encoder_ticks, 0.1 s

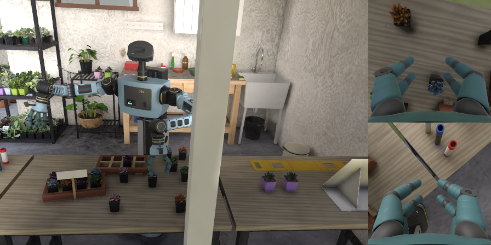R joints 54 69 -36 100 -113 94 -55, 531 -420 212, 36 -10 -93, -26 -97 0, 30, tips 19 -23 131, 19 23 131, -19 23 131, -19 -23 131. L joints 78 63 -77 97 -113 85 -22, 550 361 132, 28 18 -95, 55 -83 1, 59, tips 19 38 131, 19 -37 131, -19 -37 131, -19 38 131. Torso joints 668. Base. Camera 1606 856 886, -87 -31 -39, -36 93 5
2666,2829,1641,3185,762,3120,1424,30,19,-23,131,19,23,131,-19,23,131,-19,-23,131,2934,2762,1168,3153,765,3011,1796,59,19,38,131,19,-37,131,-19,-37,131,-19,38,131,668,0,0,2048

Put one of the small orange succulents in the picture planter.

2667,2829,1641,3185,762,3121,1424,29,19,-23,131,19,23,131,-19,22,131,-19,-22,131,2939,2740,1177,2969,770,2970,1666,60,19,37,131,19,-37,131,-19,-38,131,-19,38,131,668,0,0,2048
